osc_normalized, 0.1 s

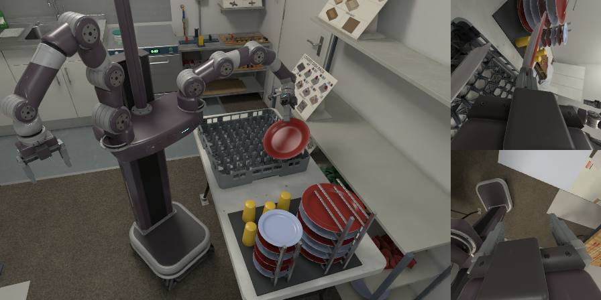R 127 -444 440, 0 -1 -100, 0 -100 1, 94. L 371 529 292, 54 -64 -55, -5 -67 74, 3. Base. Camera 955 -538 1083, -52 56 -65, 72 70 3

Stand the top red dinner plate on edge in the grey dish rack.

[0.000, 0.000, 0.000, 0.000, 0.000, 0.000, -1.00, -0.116, 0.083, -0.003, 0.110, -0.021, -0.023, 1.00, 0.000, 0.000, 0.000]
